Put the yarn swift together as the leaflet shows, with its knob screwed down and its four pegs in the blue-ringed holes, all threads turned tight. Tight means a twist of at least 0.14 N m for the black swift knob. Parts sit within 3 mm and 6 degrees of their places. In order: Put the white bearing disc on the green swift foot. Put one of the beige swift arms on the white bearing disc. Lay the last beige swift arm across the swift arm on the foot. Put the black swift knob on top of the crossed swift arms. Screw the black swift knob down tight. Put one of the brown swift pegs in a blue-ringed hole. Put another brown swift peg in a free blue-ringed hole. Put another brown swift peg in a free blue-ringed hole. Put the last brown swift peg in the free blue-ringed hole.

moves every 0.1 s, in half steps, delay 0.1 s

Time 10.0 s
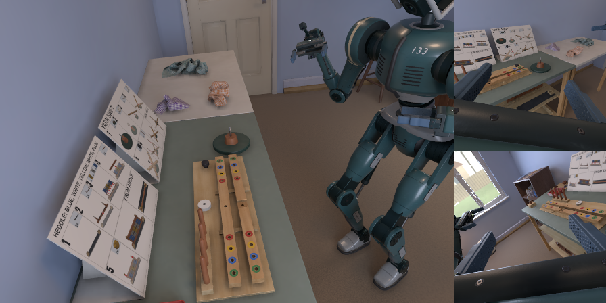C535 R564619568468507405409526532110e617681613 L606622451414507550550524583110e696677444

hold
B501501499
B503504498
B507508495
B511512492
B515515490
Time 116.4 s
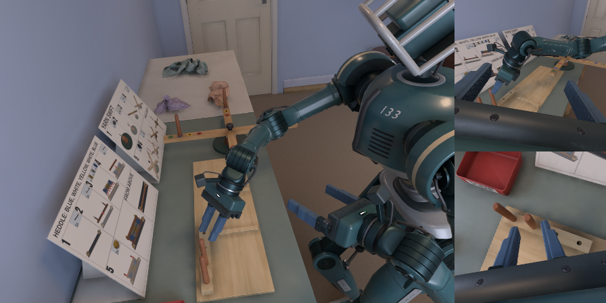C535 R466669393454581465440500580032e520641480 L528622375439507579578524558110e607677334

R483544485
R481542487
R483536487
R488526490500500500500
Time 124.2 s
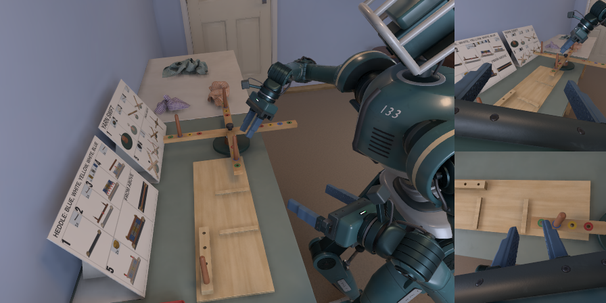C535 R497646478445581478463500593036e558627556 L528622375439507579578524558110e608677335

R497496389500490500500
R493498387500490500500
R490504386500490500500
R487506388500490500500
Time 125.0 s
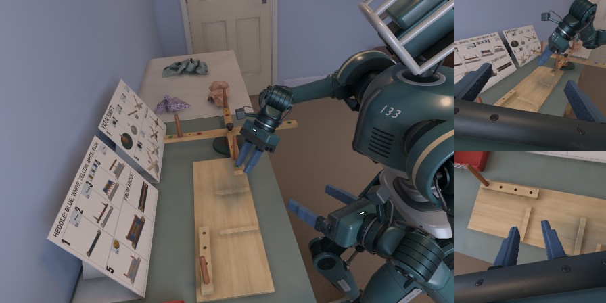C535 R492648432450582471450499586033e524637516 L528622375439507579578524558110e608677335

R464522395498488500500
R460524398500488500500
R456526400500490500500
R455528401498490500500
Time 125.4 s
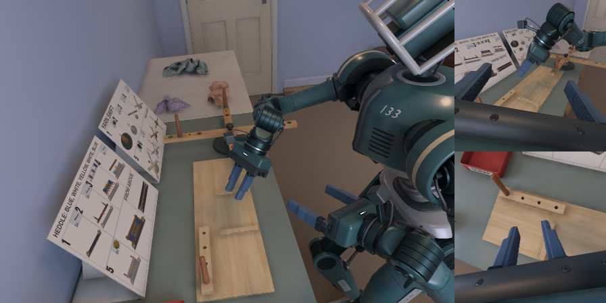C535 R485652413452582468444500583033e519637498 L528622375439507579578524558110e608677335

R451532403498490500500
R450536408498490500500
R453540415498490500500
R457544427498490500500
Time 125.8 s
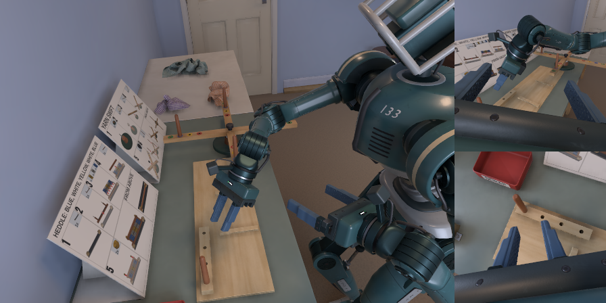C535 R474660390455582465437500578033e518635481 L528622375439507579578524558110e608677335

R466542448
R478536470498496500500
R490522490
R496508499
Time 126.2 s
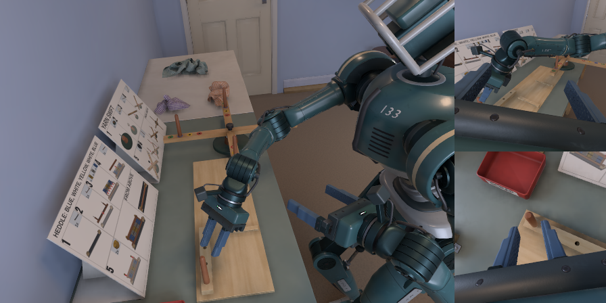C535 R469668380457582462434500575033e520635469 L528622375439507579578524558110e608677335

hold
hold
R498500500
hold
R495508497
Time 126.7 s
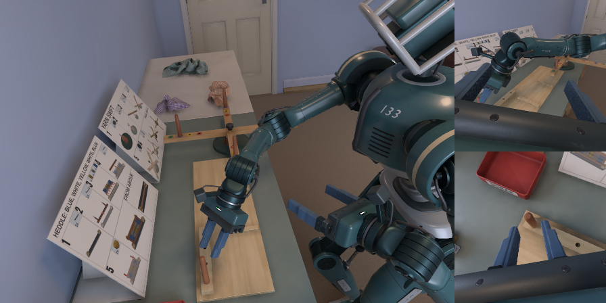C535 R468668380457582462434500575033e520636469 L528622375439507579578524558110e608677335

R490522492
R485538487
R483546485
R483544485
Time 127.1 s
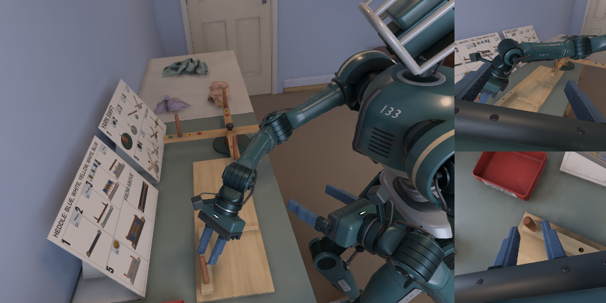C535 R466673378457582462434500575033e521636467 L528622375439507579578524558110e608677335

R483538487
R488530488
R490522492
R495514493
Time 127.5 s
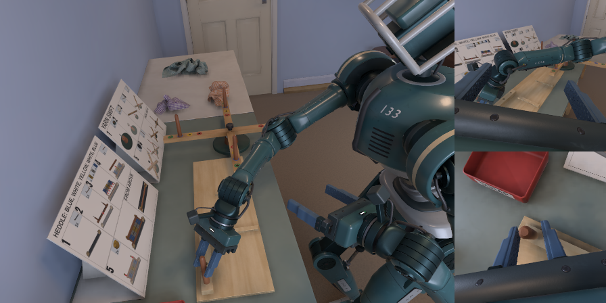C535 R463681376457582462434500575033e523638462 L528622375439507579578524558110e608677335

hold
R500502500
hold
R500500500500500500467
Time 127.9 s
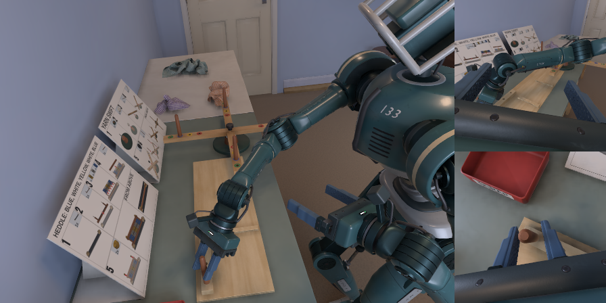C535 R462682375457582462434500575033e524638461 L528622375439507579578524558110e608677335

hold
hold
hold
hold
